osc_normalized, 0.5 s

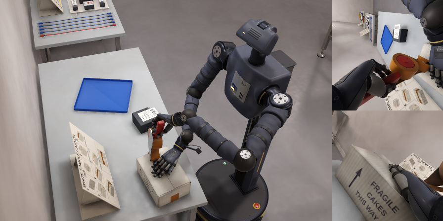R 528 45 46, 41 19 -89, 81 37 45, 28, tips 51 105 75, 27 143 97, 4 154 102, -18 145 97, -40 123 85. L 560 -23 319, 71 -3 -70, 18 98 13, 15, tips 23 -29 124, 24 -62 125, 4 -56 123, -9 -35 104, -22 -44 104. Base. Camera 1057 1021 1648, -33 -62 -71, -89 45 2

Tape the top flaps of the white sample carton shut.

[0.000, 0.000, 0.000, 0.000, 0.000, 0.000, 0.73, 0.009, -0.004, -0.005, 0.000, 0.000, 0.000, -0.001, -0.009, 0.008, -0.002, -0.006, -0.003, 0.000, 0.000, 0.000, -0.001, 0.043, -0.007, -0.049, 0.023, 0.042, 1.00, 0.000, 0.000, 0.000, 0.000, 0.000, 0.000, 0.000, 0.000, 0.000, 0.000, 0.000, 0.000, 0.000, 0.000, 0.000, 0.000, 0.000, 0.000]
